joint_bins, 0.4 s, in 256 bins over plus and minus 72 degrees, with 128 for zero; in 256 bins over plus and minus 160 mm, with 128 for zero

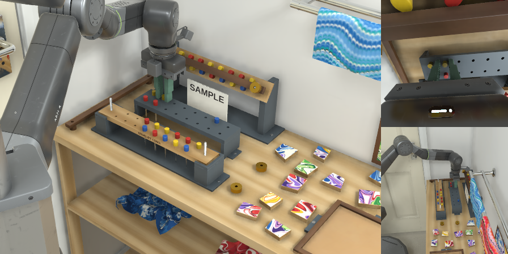R joints 43 66 41 0 72 22, 536 -525 71, 0 0 -100, -90 -43 0, 20. Torso joints 394. Camera -747 37 944, 73 -37 -57, -44 -90 1

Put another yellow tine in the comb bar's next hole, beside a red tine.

128 128 128 128 128 128 0 128
